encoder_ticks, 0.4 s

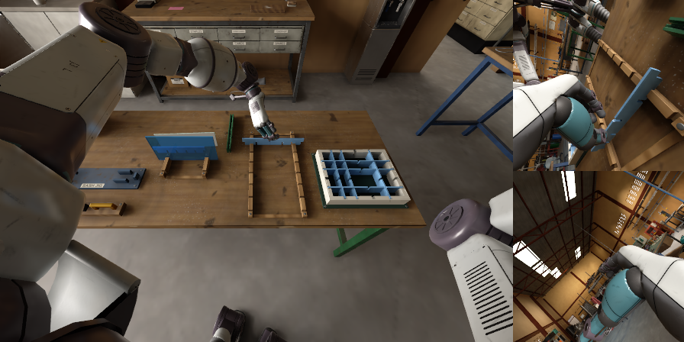R joints 79 13 9 134 -59 -78 72, 512 -531 1575, 75 -64 15, -66 -69 30, 119, tips 21 -14 152, 30 130 154, 6 130 155. L joints 112 36 -124 62 -19 75 10, 776 211 842, 25 -56 -79, 91 41 0, 21, tips 21 -37 153, 34 -78 155, 9 -79 155. Torso joints 476. Base. Head 24 55. Camera 184 29 1427, 53 23 -82, 41 -91 0
2944,2201,2150,3573,1375,1164,2864,119,21,-14,152,30,130,154,6,130,155,3322,2463,632,2751,1828,2900,2159,21,21,-37,153,34,-78,155,9,-79,155,476,0,0,2048,2320,2673

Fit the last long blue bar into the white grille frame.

2944,2201,2150,3573,1376,1164,2863,119,21,-14,152,30,130,154,6,130,155,3291,2451,639,2724,1825,2898,2141,17,21,-38,153,34,-75,155,9,-76,155,476,0,0,2048,2320,2673
